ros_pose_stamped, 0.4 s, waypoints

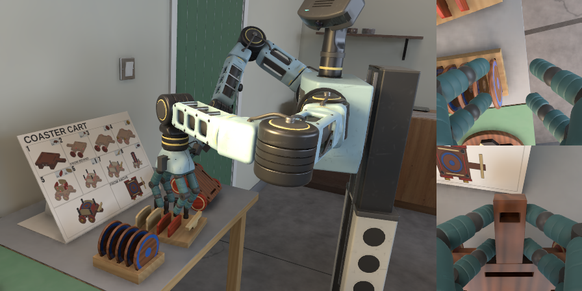R 493 -58 131, 58 -8 -81, -11 -99 1, 19, tips 19 -17 130, 19 18 130, -19 18 131, -19 -18 130. L 391 311 160, 0 0 -100, -91 41 0, 34, tips 18 25 131, 19 -25 131, -19 -25 131, -19 25 131. Base. Camera 157 1051 533, 17 -94 -28, -98 -20 5
right_pose: {position: {x: 0.4926, y: -0.0584, z: 0.1313}, orientation: {x: 0.949, y: -0.052, z: 0.308, w: 0.025}}
right_gripper: {position: 0.0190}
right_thumb: {thumb_x: 0.0185, thumb_y: -0.0170, thumb_z: 0.1299}
right_index: {index_x: 0.0186, index_y: 0.0182, index_z: 0.1302}
right_middle: {middle_x: -0.0186, middle_y: 0.0176, middle_z: 0.1307}
right_ring: {ring_x: -0.0186, ring_y: -0.0175, ring_z: 0.1300}
left_pose: {position: {x: 0.3906, y: 0.3107, z: 0.1602}, orientation: {x: 0.542, y: -0.840, z: -0.001, w: 0.001}}
left_gripper: {position: 0.0340}
left_thumb: {thumb_x: 0.0184, thumb_y: 0.0253, thumb_z: 0.1310}
left_index: {index_x: 0.0186, index_y: -0.0249, index_z: 0.1310}
left_middle: {middle_x: -0.0186, middle_y: -0.0249, middle_z: 0.1306}
left_ring: {ring_x: -0.0186, ring_y: 0.0245, ring_z: 0.1309}
base: {forward: 0.0000, left: 0.0000, turn_left: 0.000}

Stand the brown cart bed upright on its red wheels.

right_pose: {position: {x: 0.5196, y: -0.0614, z: 0.0950}, orientation: {x: 0.986, y: -0.055, z: 0.156, w: 0.009}}
right_gripper: {position: 0.0042}
right_thumb: {thumb_x: 0.0187, thumb_y: 0.0076, thumb_z: 0.1178}
right_index: {index_x: 0.0186, index_y: -0.0223, index_z: 0.1024}
right_middle: {middle_x: -0.0186, middle_y: -0.0204, middle_z: 0.1067}
right_ring: {ring_x: -0.0186, ring_y: 0.0232, ring_z: 0.1012}
left_pose: {position: {x: 0.3900, y: 0.3118, z: 0.1602}, orientation: {x: 0.542, y: -0.840, z: -0.001, w: 0.002}}
left_gripper: {position: 0.0333}
left_thumb: {thumb_x: 0.0184, thumb_y: 0.0259, thumb_z: 0.1309}
left_index: {index_x: 0.0186, index_y: -0.0242, index_z: 0.1311}
left_middle: {middle_x: -0.0186, middle_y: -0.0241, middle_z: 0.1305}
left_ring: {ring_x: -0.0186, ring_y: 0.0247, ring_z: 0.1307}
base: {forward: -0.0001, left: 0.0000, turn_left: 0.000}
